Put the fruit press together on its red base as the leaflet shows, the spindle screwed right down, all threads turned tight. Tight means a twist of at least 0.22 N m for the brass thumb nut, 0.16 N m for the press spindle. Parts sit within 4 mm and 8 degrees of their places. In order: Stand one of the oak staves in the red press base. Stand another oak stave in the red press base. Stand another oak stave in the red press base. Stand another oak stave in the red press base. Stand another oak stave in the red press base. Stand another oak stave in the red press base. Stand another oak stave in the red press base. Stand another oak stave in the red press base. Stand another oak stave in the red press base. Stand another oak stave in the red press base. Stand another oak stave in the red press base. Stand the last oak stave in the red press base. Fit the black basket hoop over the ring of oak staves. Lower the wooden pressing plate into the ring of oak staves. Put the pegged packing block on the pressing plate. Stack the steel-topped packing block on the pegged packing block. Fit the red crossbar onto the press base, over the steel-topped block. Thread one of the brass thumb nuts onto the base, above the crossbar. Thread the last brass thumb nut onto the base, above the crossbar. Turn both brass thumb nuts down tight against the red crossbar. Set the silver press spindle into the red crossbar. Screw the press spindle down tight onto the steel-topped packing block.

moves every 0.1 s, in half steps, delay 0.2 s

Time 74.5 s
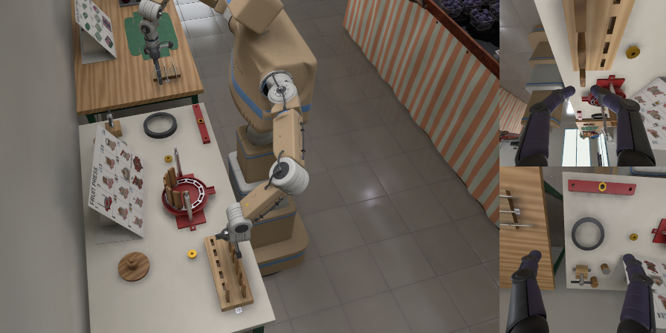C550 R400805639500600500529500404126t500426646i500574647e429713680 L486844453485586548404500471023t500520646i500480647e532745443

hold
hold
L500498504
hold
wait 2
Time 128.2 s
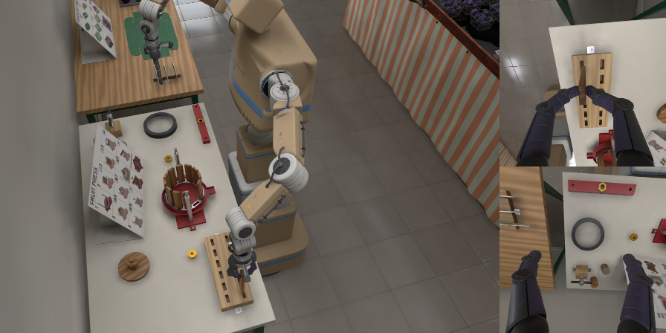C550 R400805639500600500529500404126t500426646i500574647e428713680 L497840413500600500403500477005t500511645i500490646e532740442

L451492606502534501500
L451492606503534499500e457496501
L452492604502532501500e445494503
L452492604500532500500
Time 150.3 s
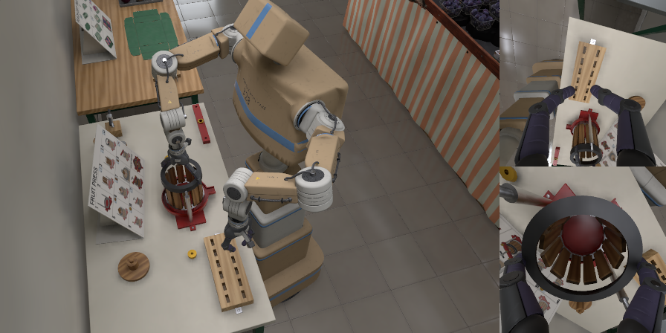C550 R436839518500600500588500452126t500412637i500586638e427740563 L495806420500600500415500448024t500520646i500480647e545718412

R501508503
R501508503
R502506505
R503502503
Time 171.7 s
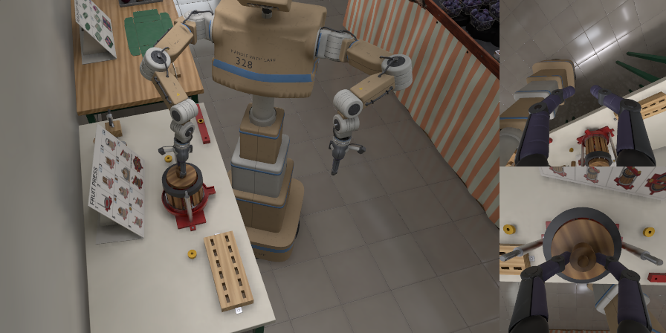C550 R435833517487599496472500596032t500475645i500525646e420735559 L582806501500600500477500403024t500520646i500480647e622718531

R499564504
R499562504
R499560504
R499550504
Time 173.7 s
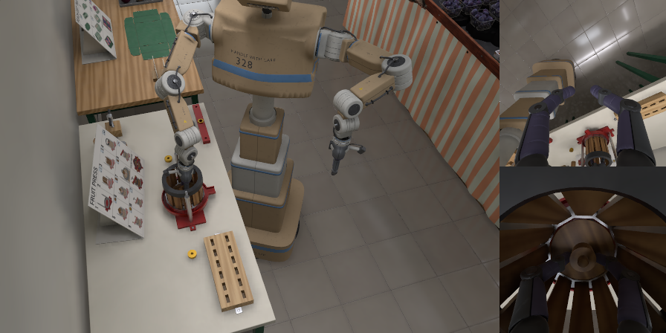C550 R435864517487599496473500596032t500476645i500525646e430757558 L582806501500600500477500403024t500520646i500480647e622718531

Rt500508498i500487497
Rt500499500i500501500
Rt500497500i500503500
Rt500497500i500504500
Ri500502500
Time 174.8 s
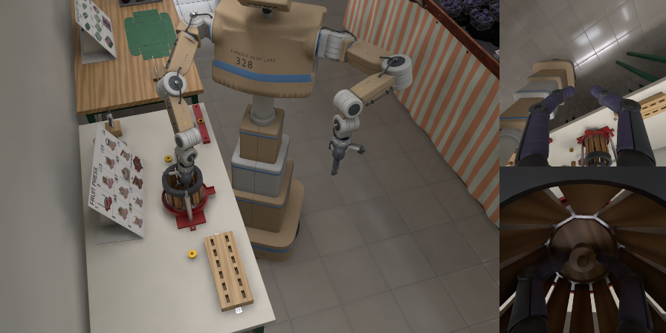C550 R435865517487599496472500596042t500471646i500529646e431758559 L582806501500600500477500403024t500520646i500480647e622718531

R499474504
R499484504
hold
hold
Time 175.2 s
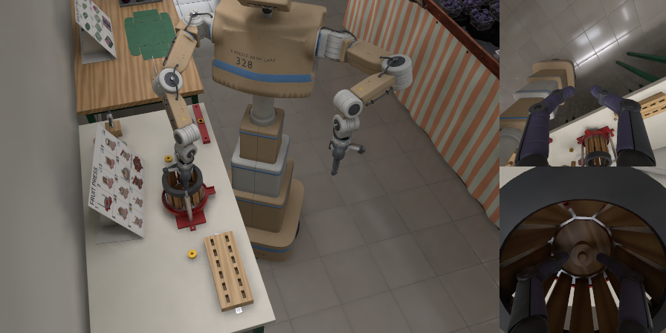C550 R435859517486599496472500596043t500470646i500530646e428754558 L582806501500600500477500403024t500520646i500480647e622718531

Rt500504500i500495500
hold
Rt500504500i500495500
Ri500499500
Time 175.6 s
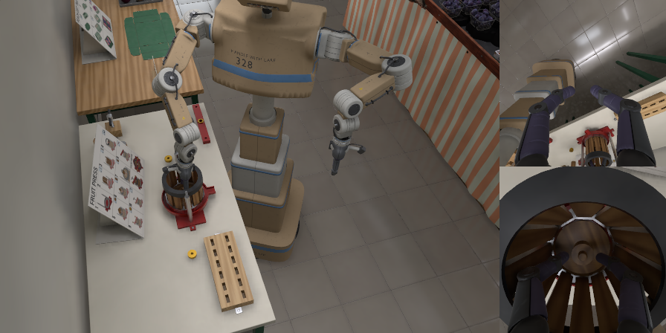C550 R435859517486599496473500596039t500471646i500527646e428754558 L582806501500600500477500403024t500520646i500480647e622718531

Rt500507498i500489497
Rt500503500i500498500
Rt500507498i500488497
Rt500499501i500503501
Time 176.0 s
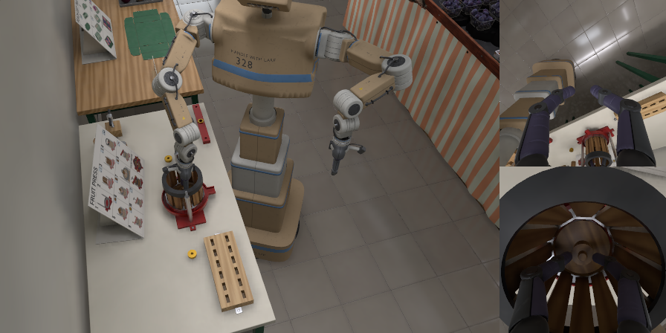C550 R435859517487599496472500596031t500475645i500523646e428754558 L582806501500600500477500403024t500520646i500480647e622718531

R499494504i500504501
R499478504
R499458504
R497432503e479462499
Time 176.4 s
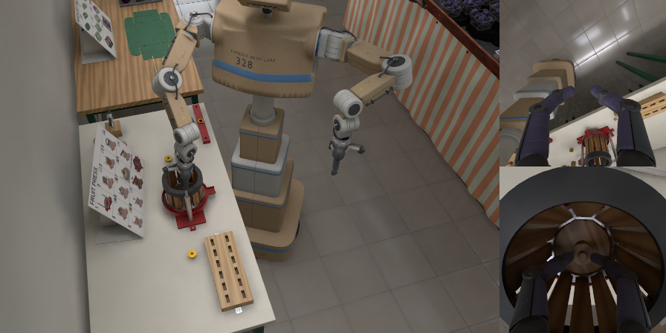C550 R435858517487599496472500596027t500478646i500521646e427754558 L582806501500600500477500403024t500520646i500480647e622718531

R491414507e469452503
R475404516e455438511
R451408528502502501500t500493500i500507500e444436524
R427424541502506501500t500482500i500517500
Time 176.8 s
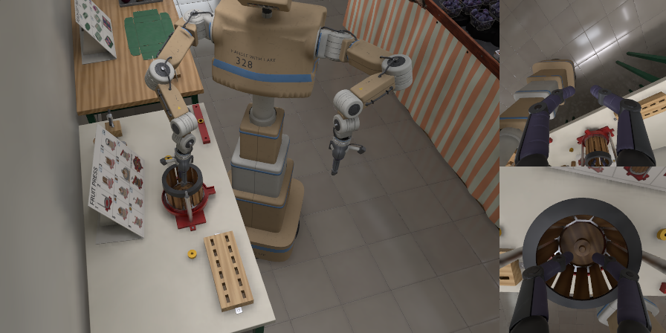C550 R435846517486599496472501596029t500477646i500523646e422745559 L582806501500600500477500403024t500520646i500480647e622718531

R413442548501508503500t500484500
R408452551501508503500i500511500
R408452551502506501500
R405452552502506501500
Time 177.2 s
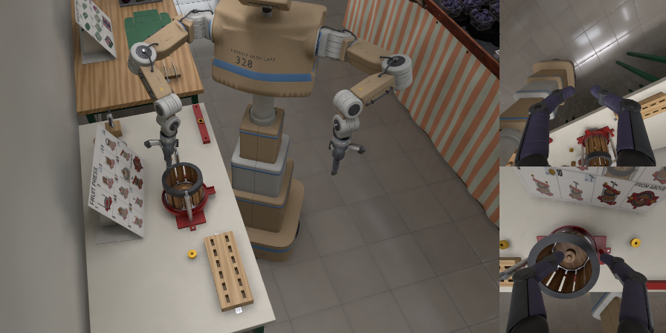C550 R419829525485599496476500597059t500461646i500537646e407734566 L582806501500600500477500403024t500520646i500480647e622718531

R408452551499508502500
R410454551499508502500
R407456552501508503500
R405460558501506503500
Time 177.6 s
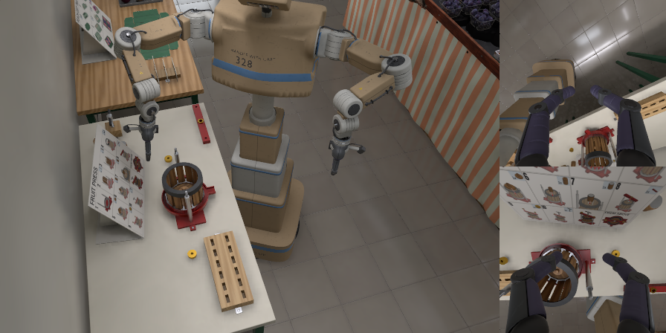C550 R400820535484599496481501598063t500460646i500540646e393728580 L581806501500600500477500403024t500520646i500480647e622718531

R406464561501506503500
R409468564501508503500
R413472565499508502500
R414478570499508502500
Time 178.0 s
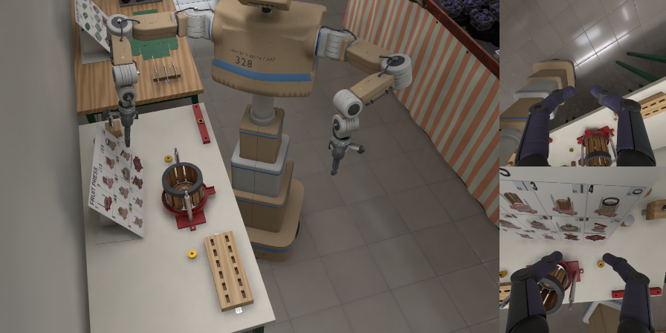C550 R382813545483599497485500599063t500460646i500540646e384725596 L581806501500600500477500403024t500520646i500480647e622718531

R417484573501506503500
R415488577500508504500
R419490578500508504500
R418494580501508503500
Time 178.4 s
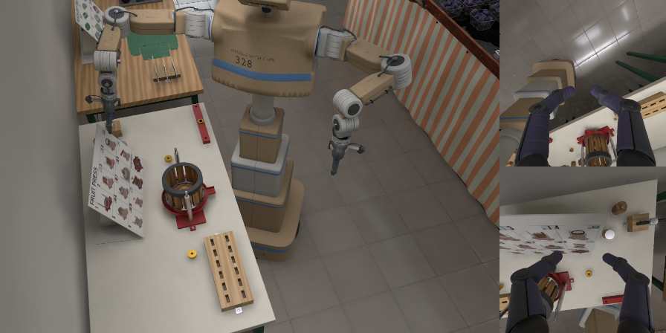C550 R361809561483598498491500600063t500460646i500540646e379726611 L581806501500600500477500403024t500520646i500480647e622718531

R419496583501506503500
R423496580500506504500
R423498580500506504500
R427512575501506503500
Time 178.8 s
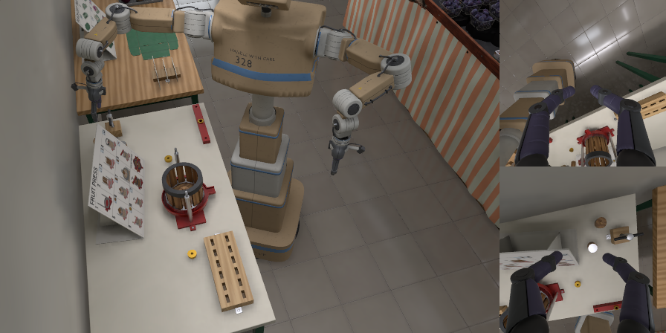C550 R344808578481598499496500600063t500460646i500540646e377730624 L581806501500600500477500403024t500520646i500480647e622718531

R433532569501506503500
R452564548500506504500
R475592527
R492604510
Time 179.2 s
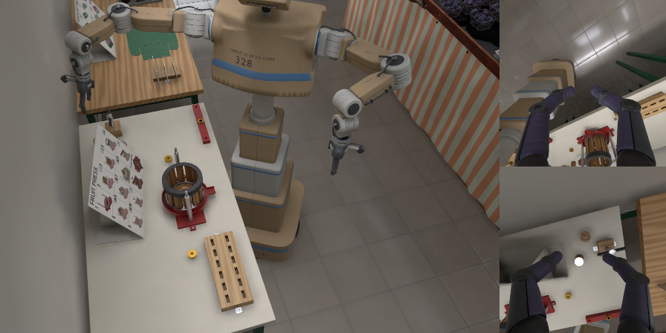C550 R330812591481598500500500600063t500460646i500540646e377733630 L581806501500600500477500403024t500520646i500480647e622718531

R501612503e501538464
R505612498
R505610498
R505600498
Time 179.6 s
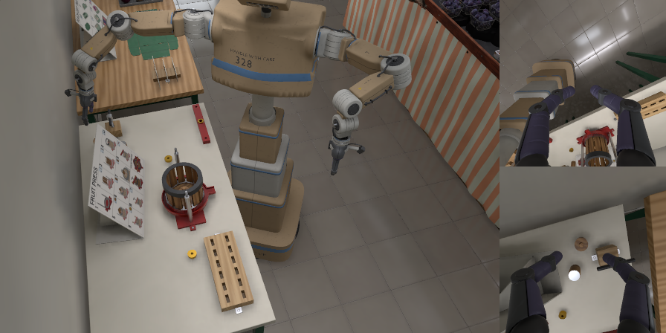C550 R326833595479598501502499600063t500460646i500540646e377738625 L581806501500600500477500403024t500520646i500480647e622718531

R507588498
R509566499
R509544499
R506522500
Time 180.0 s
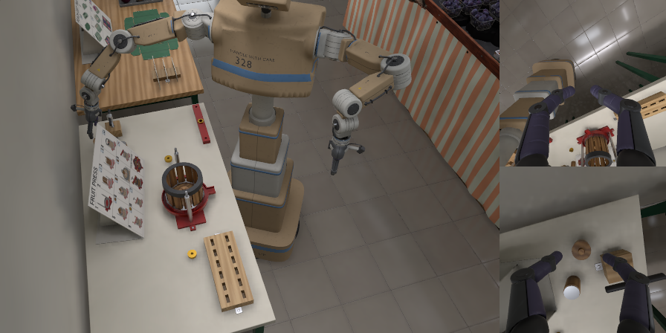C550 R326856595479598501502499600063t500460646i500540646e379750615 L581806501500600500477500403024t500520646i500480647e622718531

hold
hold
hold
hold
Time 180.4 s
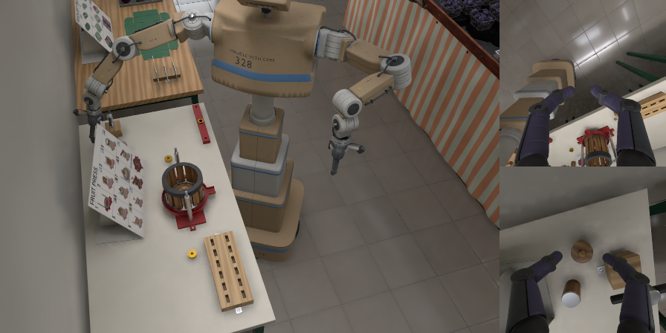C550 R326861594479598500502500600063t500460646i500540646e380755613 L581806501500600500477500403024t500520646i500480647e622718531

hold
R506494502
R506494500
hold
R504496500
hold
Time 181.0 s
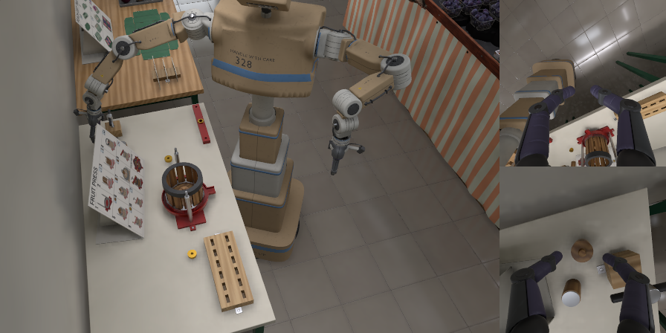C550 R326861594479598500502500600063t500460646i500540646e380755613 L581806501500600500477500403024t500520646i500480647e622718531

hold
R504506501t500502500i500497500
R504518501t500508500i500489499
R503528503t500504500i500494500
R503532503t500499500i500501500
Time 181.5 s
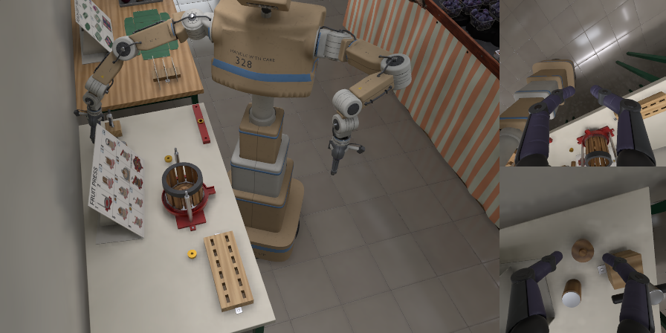C550 R327861594479598500502500600063t500460646i500539646e380755613 L581806501500600500477500403024t500520646i500480647e622718531

R502528501t500497500
R502520501t500505500i500495500
R504514501t500505500i500495500
R504510501t500505500
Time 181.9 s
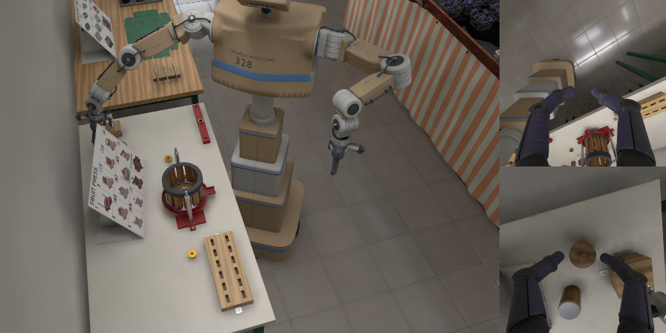C550 R326869594479598500502500600057t500462646i500536646e384763609 L581806501500600500477500403024t500520646i500480647e622718531

R504506501t500505500i500495500
R504504501t500505500
Rt500505500i500496500
Rt500504499i500494499
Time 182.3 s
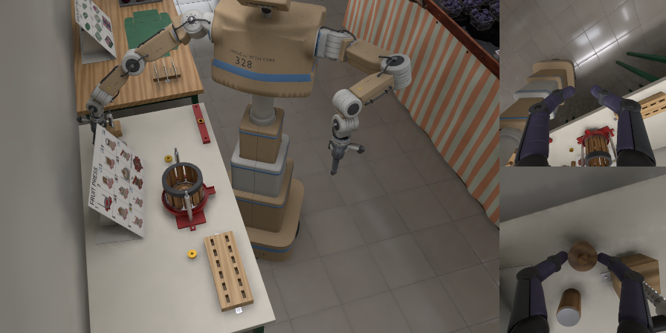C550 R327871594479598501502500600045t500469646i500530646e387769608 L581806501500600500477500403024t500520646i500480647e622718531

Rt500511497i500481495
R503496503t500519493i500470489
Rt500521493i500468488
Rt500523492i500468487
R501486503
R502474501
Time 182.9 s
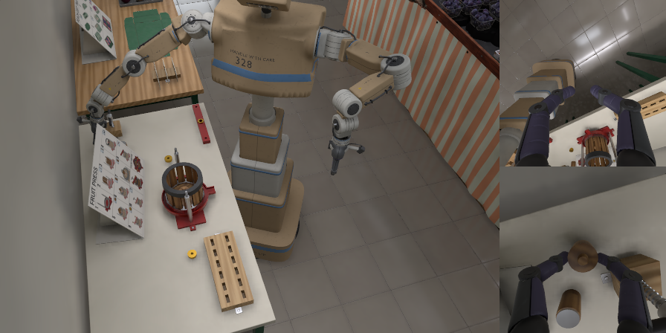C550 R327872594479598500502500600039t500472645i500528646e387770608 L581806501500600500477500403024t500520646i500480647e622718531

R504460501
R504446501
R501426496
R497406490
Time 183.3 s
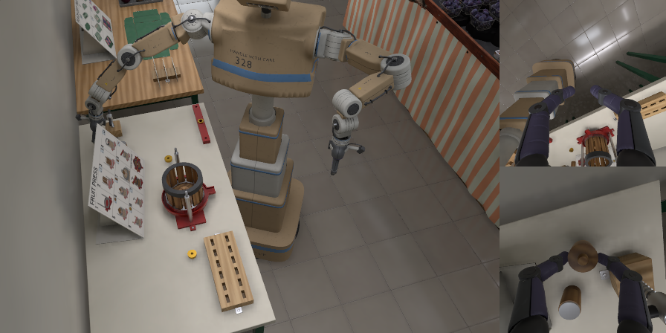C550 R326868594479598500502500600039t500472645i500528646e384763610 L581806501500600500477500403024t500520646i500480647e622718531

R494392487501498498500
R493384485
R492382482500498500500
R493382480500498500500
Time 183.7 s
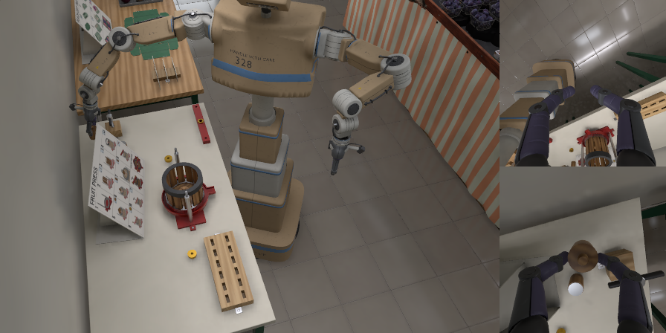C550 R325848592479598500501500600039t500472645i500528646e378748616 L581806501500600500477500403024t500520646i500480647e622718531

R497382475
R503386469501498498500
R517392455500496500500
R528398444500496500500
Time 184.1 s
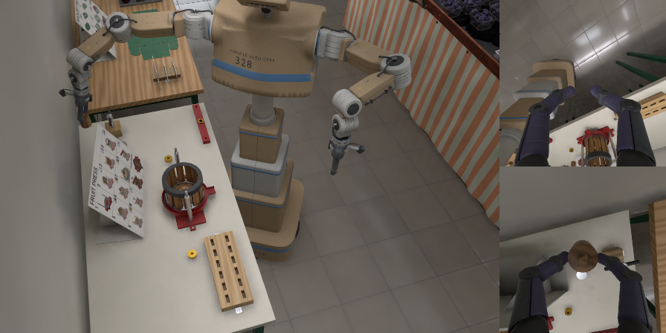C550 R324827588479598499499500600039t500472645i500528646e377737620 L581806501500600500477500403024t500520646i500480647e622718531

R538406435502496501500
R543414431503494499500
R553424428501494498500
R563434430500494500500
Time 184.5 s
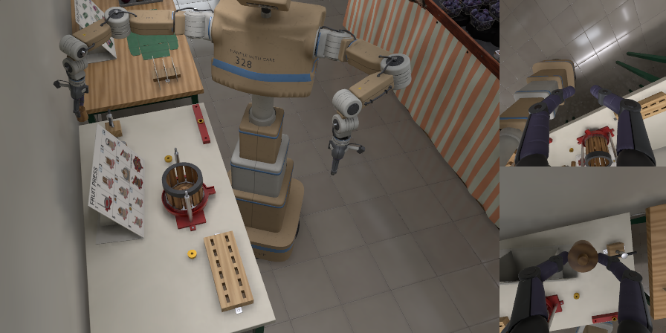C550 R329804575479598499495500600039t500472645i500528646e378729616 L581806501500600500477500403024t500520646i500480647e622718531

R578456436500492500500
R592482443500492500500
R597512447500492500500e510486474
R596534451501492498500e509500465
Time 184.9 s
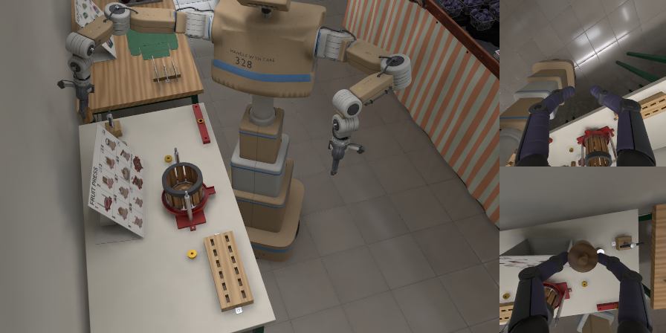C550 R340794562479598498491500600039t500472645i500528646e380721609 L581806501500600500477500403024t500520646i500480647e622718531

R591552453499492497500e509510460
R585560455499494497500
R585564457499494497500
R587562456499492497500
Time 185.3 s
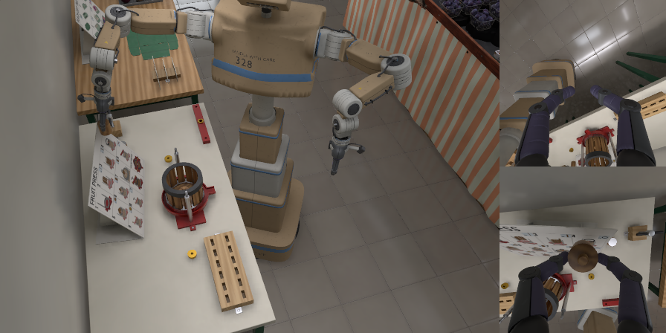C550 R362802550479598497484500599039t500472645i500528646e382720604 L581806501500600500477500403024t500520646i500480647e622718531

R592556454498490499500
R597546453498490499500
R601528455498490499500
R602512457499490497500
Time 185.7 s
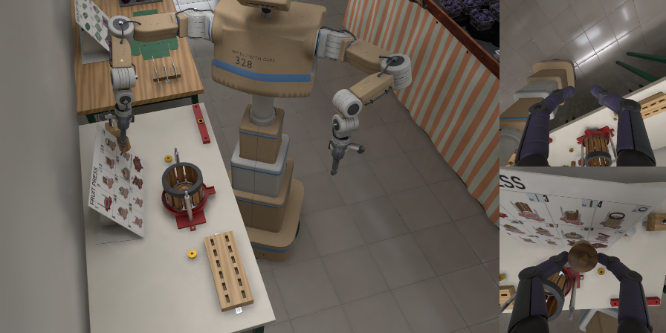C550 R380815540479598496479500598039t500472645i500528646e386724593 L581806501500600500477500403024t500520646i500480647e622718531

R607502455501490498500
R607498455500490500500e561494429
R609498456500490500500
R608502458498490499500e574496434
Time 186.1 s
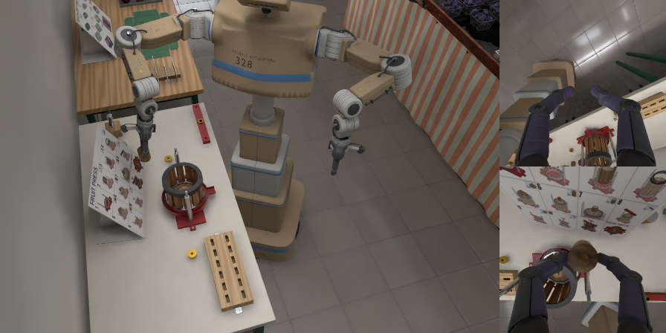C550 R399818532480598495473500596039t500472645i500528646e394726579 L581806501500600500477500403024t500520646i500480647e622718531

R600520461498492499500e577504439
R590540466500492500500
R571568476501494498500
R553588486499494497500
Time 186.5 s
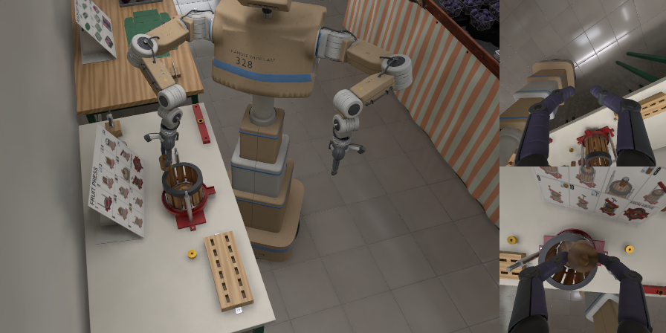C550 R421820522480598493467500594039t500472645i500528646e409725566 L582806501500600500477500403024t500520646i500480647e622718531

R536592495498496499500
R529584498
R517562500498498499500
R506542502
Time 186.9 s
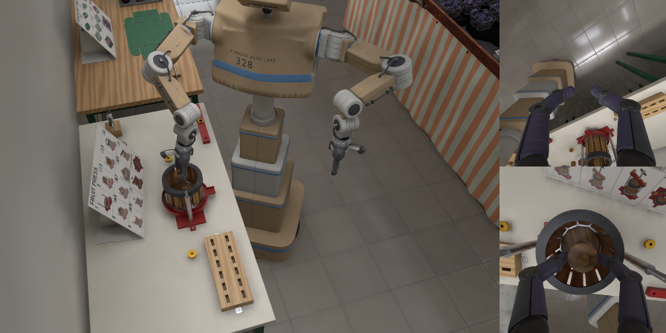C550 R434837518481598493463499593039t500472645i500528646e421737558 L582806501500600500477500403024t500520646i500480647e622718531

R499518504
R497504503
hold
hold
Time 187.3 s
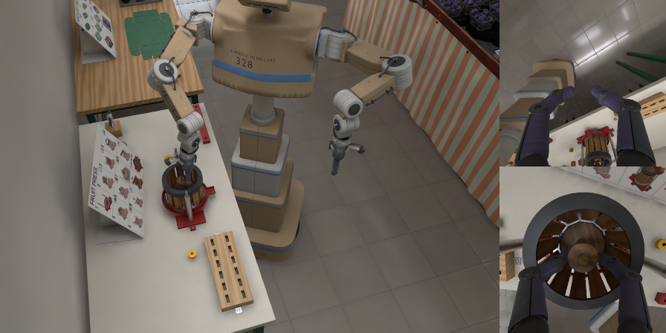C550 R436847517481598492462500592039t500472645i500528646e425744557 L582806501500600500477500403024t500520646i500480647e622718531

hold
hold
R496498505
hold
R496498505
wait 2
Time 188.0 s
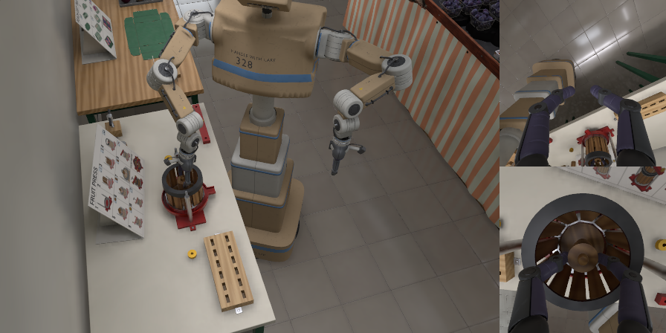C550 R436847518481598492462500592039t500472645i500528646e424745558 L582806501500600500477500403024t500520646i500480647e622718531

hold
R499498502496500509500
R499498502492500521500
R501498503491500524500
R499500504491500522500
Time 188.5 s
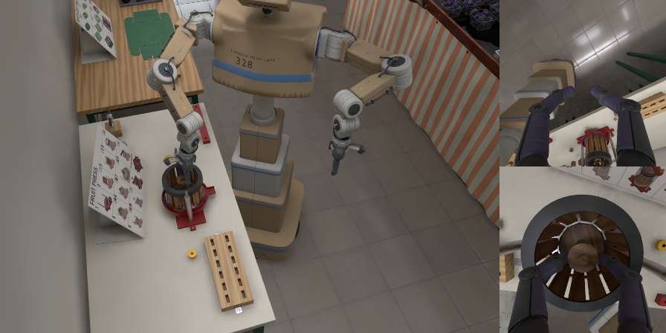C550 R436847518481598492462500593039t500472645i500528646e425745557 L582806501500600500477500403024t500520646i500480647e622718531

R499504504494500515500
R497508503
R499510504
R499510504
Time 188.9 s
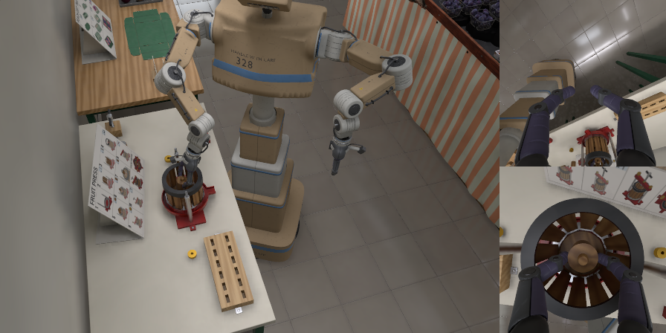C550 R435848517465593486462500593039t500472645i500528646e432747555 L582806501500600500477500403024t500520646i500480647e622718531

hold
Rt500521493
hold
hold
